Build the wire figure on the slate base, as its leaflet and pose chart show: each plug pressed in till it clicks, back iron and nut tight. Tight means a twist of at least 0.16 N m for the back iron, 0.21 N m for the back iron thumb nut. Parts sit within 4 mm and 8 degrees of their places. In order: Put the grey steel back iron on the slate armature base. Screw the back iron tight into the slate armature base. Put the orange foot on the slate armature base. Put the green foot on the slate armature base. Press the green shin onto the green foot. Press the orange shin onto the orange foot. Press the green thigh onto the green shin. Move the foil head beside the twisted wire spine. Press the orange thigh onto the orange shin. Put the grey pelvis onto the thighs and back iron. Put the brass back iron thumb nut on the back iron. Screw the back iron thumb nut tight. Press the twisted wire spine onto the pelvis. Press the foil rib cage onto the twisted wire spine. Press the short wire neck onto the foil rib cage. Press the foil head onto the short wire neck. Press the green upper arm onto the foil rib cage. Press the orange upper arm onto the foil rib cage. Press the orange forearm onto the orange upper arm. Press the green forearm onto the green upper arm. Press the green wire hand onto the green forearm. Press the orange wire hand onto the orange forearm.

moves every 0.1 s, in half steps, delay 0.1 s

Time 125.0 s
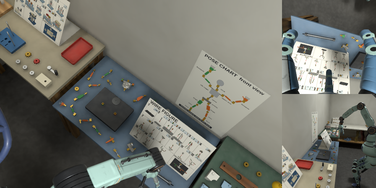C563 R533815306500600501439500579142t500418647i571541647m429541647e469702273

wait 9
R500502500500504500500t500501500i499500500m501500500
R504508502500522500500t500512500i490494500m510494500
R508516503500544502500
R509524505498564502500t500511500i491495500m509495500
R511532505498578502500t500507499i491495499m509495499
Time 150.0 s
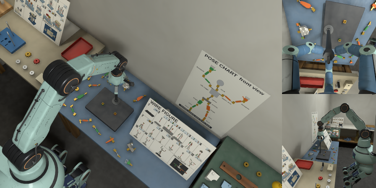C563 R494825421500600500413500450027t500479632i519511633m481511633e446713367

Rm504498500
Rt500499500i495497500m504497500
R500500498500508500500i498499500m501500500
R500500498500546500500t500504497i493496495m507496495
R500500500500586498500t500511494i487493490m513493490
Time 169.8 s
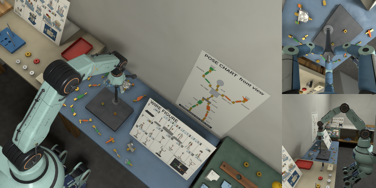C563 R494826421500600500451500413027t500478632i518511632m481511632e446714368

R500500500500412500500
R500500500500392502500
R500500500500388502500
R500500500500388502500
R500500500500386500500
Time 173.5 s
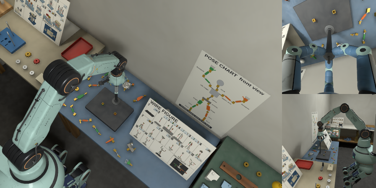C563 R494826421501600500518500598017t500484631i514508632m485508632e446714368

R500500498500606500500t500512492i483490486m518490486
R502500498500606498500
R502498498500604498500
R502498498500606500500
R502498498502606500500
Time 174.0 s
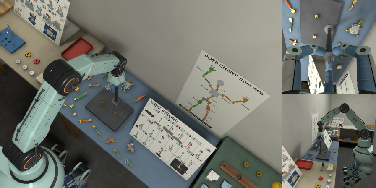C563 R494826421500600499592500540017t500484631i514508632m485508632e446714368

R500498498500606498500
R500498498500606498500
R500498496500604498500
R500498496500606498500
R500500498500606500500
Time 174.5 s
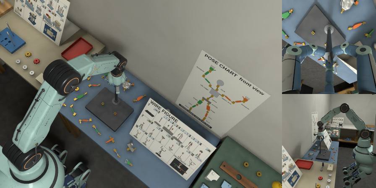C563 R494826421501600500589499455017t500484632i516507633m487509632e446714368

R502500500500600500500
R502500500500562500500i477493485m514487486
Ri476495484m512484486
R504500498500506500500i475497484m511482486
hold
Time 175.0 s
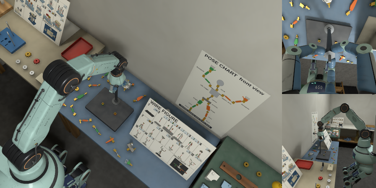C563 R493826421500600500551500414020t500483633i519503633m490513632e446714368

hold
Rt500511493i481496488m511487489
Rt500504498i493499497m503495497
Rt500499500i501500500m499500500
Rt500497500i503502500m497502500
Rt500495500i505503500m495503500
Rt500495499i503506500m492501500
R500500500i500506500m494498500
Rt500499500i497505500m495497500
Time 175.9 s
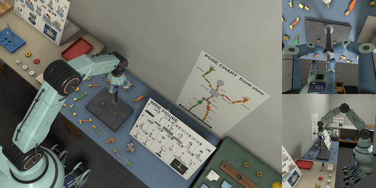C563 R494826421500600500550500413029t500478633i523505633m486515632e446714368

Rt500501500
Ri498502500m499498500
R500498500t500501500
R500484500
R500472500
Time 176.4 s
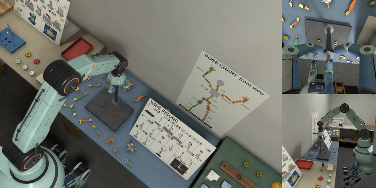C563 R494826421500600500550500413030t500477632i520511633m481512632e446714368

R500480500
R500494500
hold
hold
hold
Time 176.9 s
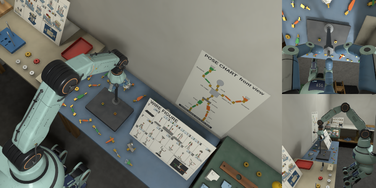C563 R494822421500600500550500413029t500477632i520511633m481511632e445712366

hold
R500484484499496506500t500501499i498499499m502499499
R501474460498492514500t500506497i492496495m508496495
R500504428501488528500t500502499i497498499m502498499
R501546403504484539500t500506497i492495495m508495495
R505572390511486542500t500499501i500500501m499500501
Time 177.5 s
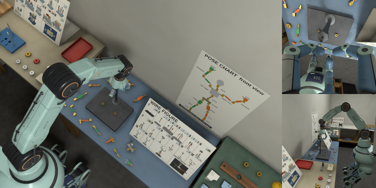C563 R493823407482598500556511418019t500481631i515508630m485508630e450712361

R507580386517490542500t500504498i494497497m506497497
R509584384524494539500t500499502i501501503m499501503
R511586385532500534500t500504499i496498499m504498499
R511584387539506529500t500498503i505503504m496503504
R511582388544510521500m496502503
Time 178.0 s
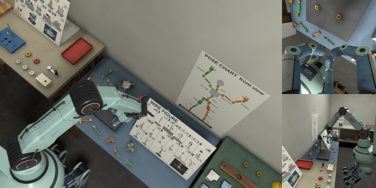C563 R495845377451584524549549428012t500484631i511507630m489507630e473725348

R508578396547514513500
R506568410546516505500i502501501
R506554428538516498500
R504540446531516495500
R501524470519510496500
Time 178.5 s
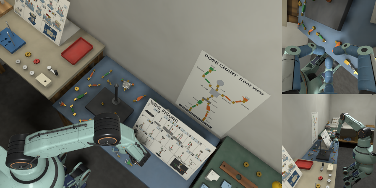C563 R497862355454565560538576447021t500481633i516509633m484509633e489743326

hold
hold
hold
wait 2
R500500500t500508503i494497502m506497502
hold
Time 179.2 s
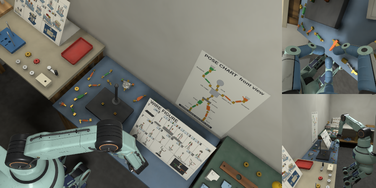C563 R497863354455564562538577448021t500481633i516509633m484509633e490744324

Rt500506502i494497501
Rt500502502i496498502m503498502
Ri499499503m501499503
Rm500500503
Rt500499501i502501503m499501503
Rt500499501i503501504m498501504
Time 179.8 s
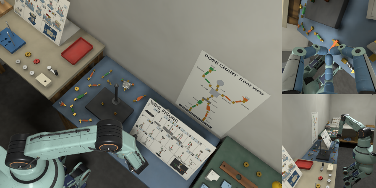C563 R497863354455564562538577448011t500488638i512507640m488507640e490744324

Rm497501504
Ri503501504m497502504
Ri503502504m496502504
Rt500499501i503502503m496502503
R500502500t500498503i503502503m496502503
R497518506t500494507i503502503
R493534509t500492507m498501502
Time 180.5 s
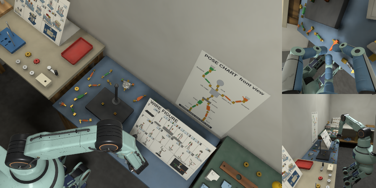C563 R497863354455564562538577448018t500487639i516509644m483509645e490744324

R491540511t500494505
R492540513
R490540513
R491534511
R493526509
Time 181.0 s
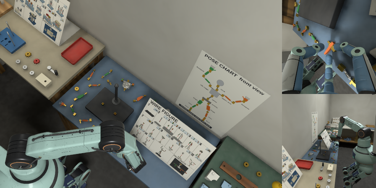C563 R495873357455564562538577448026t500479646i518511647m481510647e492752327

R495518506
R498510504
hold
hold
hold
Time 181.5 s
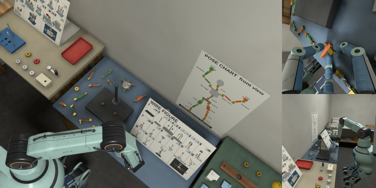C563 R493877359455564562538577448026t500479647i518510647m481510647e493755328

hold
Ri494496500m507496500
hold
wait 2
Ri498499499m502499499
Ri496500499m503499499
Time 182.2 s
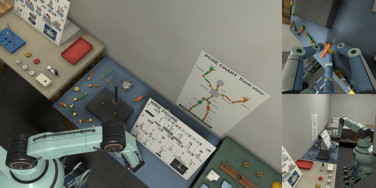C563 R493877359455564562538577448018t500479647i513507647m487507647e493755328

Ri495500498m504499498
Ri494500498m505500498
Ri494500498m506500497
Ri494499498
hold
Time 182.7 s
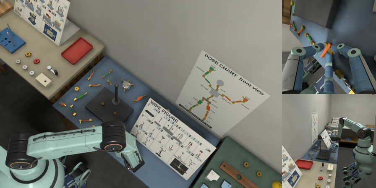C563 R493877359455564562538577448017t500479647i512507647m488507647e493755328

hold
R500488500
R500476500
R500468500
R498468500
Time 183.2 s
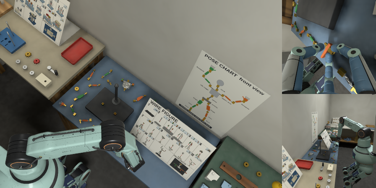C563 R493874359455564562538577448017t500479647i512507647m488507646e492753328

R500480500
hold
R500500500
hold
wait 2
R496480504490494501500
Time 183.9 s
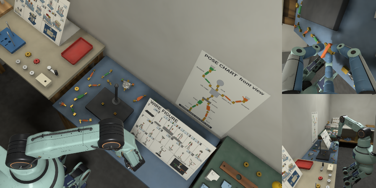C563 R493870359455564562538577448017t500479647i512507647m488507646e491749328

R489462509476486501500
R482460518458476501500
R479470524442470497500
R480480532433466486500
R482486538430464478500
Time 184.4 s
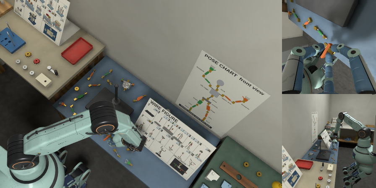C563 R489863363448583519553549431017t500479647i512507647m488507646e480734346

R483488542433464468500
R485490545438462459500
R484488549447460450500
R486486553458460443500
R489484557471460438500
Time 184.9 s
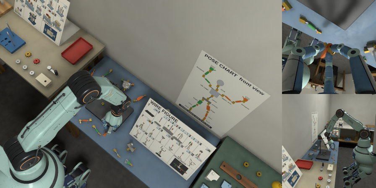C563 R486860372481591464580493440017t500479647i512507647m488507646e464728366

R495482562485464440500
R505482565497476439500
R513482562509490443500
R518484556518500452500
R518490550523506460500
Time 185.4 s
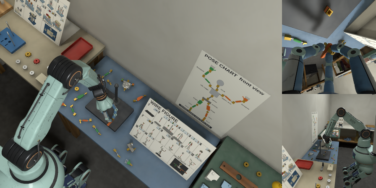C563 R488855388537583459573446457017t500479647i512507647m488507646e445725380

R516504540519506472500
R512516532514504483500
R508514519507502493500
hold
R500500500500500498500
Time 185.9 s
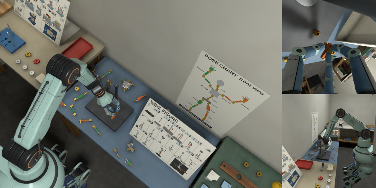C563 R492856397550580467560440447017t500479647i512507647m488507646e443728384

hold
hold
R497508512498500498500
R492514521
R491516525498500496500
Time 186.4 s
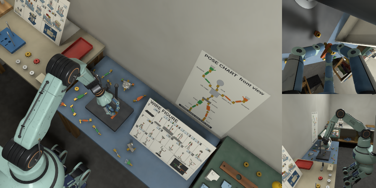C563 R491857398552579467559439447017t500479647i512507647m488507646e442729385

R494516521498498496500
R497512512498498498500
R498510504
hold
hold
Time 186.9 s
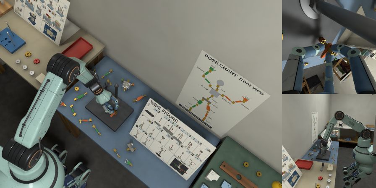C563 R490861402554577466558437449017t500479647i512507647m488507646e441734389

hold
R500504500
R500508500500500498500
R500510500
R500512500
R502512500
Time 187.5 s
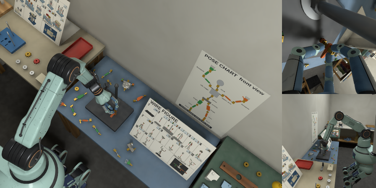C563 R490862402554577466558437449017t500479647i512507647m488507646e441735390

R502514500
R500512500
R498510500
R500508500
hold
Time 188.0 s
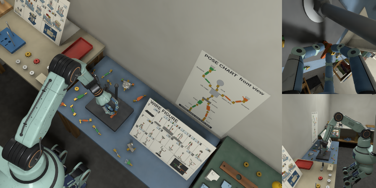C563 R490865402554577466558437449017t500479647i512507647m488508646e442737391

R500502500
Ri500498500m501497501
Ri500498499m501496501
R500504500i500497499m502495501
R500506500i499497498m503494500
R502508500i497498498m503493499
Ri496500498
